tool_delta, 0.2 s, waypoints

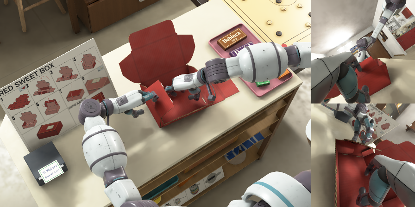R 126 1605 982, 0 100 8, -98 -1 22, 27, tips 24 25 134, 25 92 136, 8 54 93. L -14 1554 907, 59 75 30, -68 66 -34, 35, tips 24 -20 139, 23 -96 141, 8 -54 93. Base. Camera 1627, 1 86 51, 100 -1 0

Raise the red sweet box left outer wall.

R486481433497507499495t500503500i500495499 L501500501498500500501t500500500i500500500m500500500 B500500500
